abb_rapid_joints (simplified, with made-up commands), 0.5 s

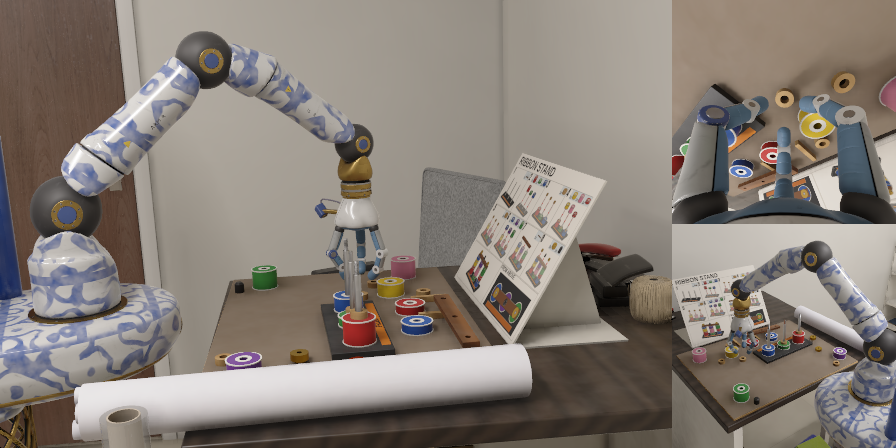R joints 0 41 6 86 -5 53 5, 585 37 66, -1 0 -100, 100 4 -1, 41, tips 0 -29 147, 25 14 147, -25 14 146. Torso joints 528. Base. Camera 68 -1286 449, 33 92 -20, 94 -35 -5
MoveAbsJ [-0.3,41.0,5.5,86.2,-4.7,53.4,5.0], v10, fine, tool0;
g_MoveTo 41.4;
Set_thumb [0.0,-28.8,146.7];
Set_index [24.9,14.2,146.8];
Set_middle [-24.9,14.3,146.4];
Set_torso [528.0];
Set_base [0.0,0.0,0.0];

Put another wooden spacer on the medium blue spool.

MoveAbsJ [-0.2,42.1,5.5,87.4,-4.6,50.7,5.2], v40, fine, tool0;
g_MoveTo 41.5;
Set_thumb [0.0,-28.8,146.6];
Set_index [25.0,14.2,146.8];
Set_middle [-25.0,14.4,146.3];
Set_base [0.1,0.1,0.0];
